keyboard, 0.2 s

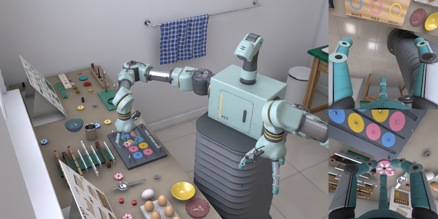R -185 1081 1306, 0 100 0, 38 0 -92, 36, tips 0 -24 146, 24 15 146, -23 14 146. L 331 846 865, 0 100 0, -92 0 38, 142, tips 0 82 147, 71 -41 147, -71 -41 147. Base. Camera 1200, 0 56 83, 100 1 0

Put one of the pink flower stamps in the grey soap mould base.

R> d4 r1 w20 x15
